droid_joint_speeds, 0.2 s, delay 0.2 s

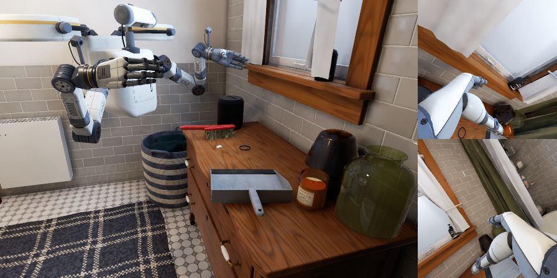R joints 25 38 42 104 -89 76 -147, 444 -331 382, 43 88 -19, 86 -34 37, 96, tips 15 -12 123, 21 106 124, 4 106 125, -13 107 122, -28 104 102. L joints 25 53 16 142 42 -85 124, 448 248 382, 79 -59 -15, -57 -81 16, 96, tips 15 12 123, 21 -106 124, 4 -106 125, -13 -107 122, -28 -104 102. Torso joints 398. Camera 943 -883 470, -45 81 -37, 87 49 1

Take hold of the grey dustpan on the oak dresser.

[0.00, 0.00, 0.00, 0.00, 0.00, 0.00, 0.00, 0.14, 0.224, 0.202, -0.032, 0.010, 0.079, -0.043, 0.000, 0.078, -0.015, -0.003, 0.043, -0.015, -0.007, 0.010, -0.007, 0.00, 0.00, 0.00, 0.00, 0.00, 0.00, 0.00, 0.00, 0.000, 0.000, 0.000, 0.000, 0.000, 0.000, 0.000, 0.000, 0.000, 0.000, 0.000, 0.000, 0.000, 0.000, 0.000, 0.000]
